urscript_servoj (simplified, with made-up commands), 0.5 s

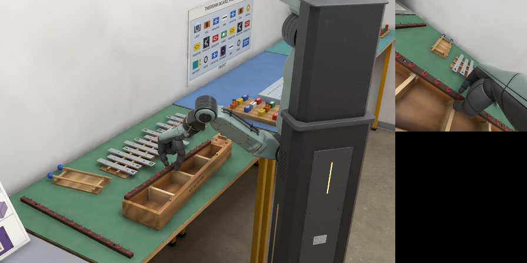R joints -90 -2 130 -28 -102 39, 162 405 83, -1 -1 -100, 78 63 -2, 13, tips 19 34 149, 20 78 150, 8 55 79, -14 50 72. Torso joints 610. Base. Camera -1387 787 994, 86 -26 -44, -28 -96 3
servoj([-1.5692, -0.0384, 2.2664, -0.4912, -1.7756, 0.6764])
rq_move(226)
set_thumb([0.019, 0.034, 0.149])
set_index([0.020, 0.078, 0.150])
set_middle([0.008, 0.055, 0.079])
set_ring([-0.014, 0.050, 0.072])
set_torso([0.610])
set_base([0.000, 0.000, 0.0000])

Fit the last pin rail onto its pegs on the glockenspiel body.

servoj([-1.5665, 0.0290, 2.3157, -0.4826, -1.8604, 0.5896])
rq_move(230)
set_index([0.021, 0.078, 0.150])
set_middle([0.008, 0.053, 0.088])
set_ring([-0.014, 0.048, 0.079])
set_base([0.000, 0.000, 0.0002])
